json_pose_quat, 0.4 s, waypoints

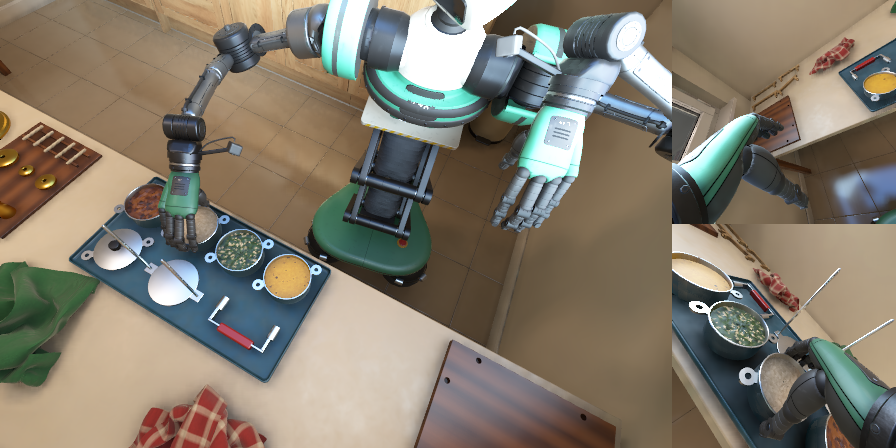R 538 -395 35, 20 5 -98, 95 24 21, 96, tips 15 -16 120, 21 96 126, 4 96 125, -12 94 121, -28 97 106. L 416 152 299, 0 0 -100, -100 0 0, 96, tips 15 12 123, 21 -106 124, 4 -106 125, -13 -107 122, -28 -104 102. Base. Camera 794 -42 710, -48 -8 -87, -30 95 7
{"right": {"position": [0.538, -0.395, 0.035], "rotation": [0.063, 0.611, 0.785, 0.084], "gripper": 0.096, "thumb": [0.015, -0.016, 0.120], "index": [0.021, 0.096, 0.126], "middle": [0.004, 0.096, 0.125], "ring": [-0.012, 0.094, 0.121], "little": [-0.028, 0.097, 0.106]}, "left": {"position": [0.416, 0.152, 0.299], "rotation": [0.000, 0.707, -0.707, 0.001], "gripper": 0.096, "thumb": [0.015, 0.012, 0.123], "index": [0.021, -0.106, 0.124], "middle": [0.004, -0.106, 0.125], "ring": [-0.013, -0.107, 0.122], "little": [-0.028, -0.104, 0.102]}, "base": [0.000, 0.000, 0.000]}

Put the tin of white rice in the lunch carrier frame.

{"right": {"position": [0.538, -0.395, 0.052], "gripper": 0.078, "thumb": [0.017, 0.037, 0.122], "index": [0.020, 0.064, 0.123], "middle": [0.004, 0.078, 0.124], "ring": [-0.012, 0.086, 0.122], "little": [-0.027, 0.092, 0.108]}}
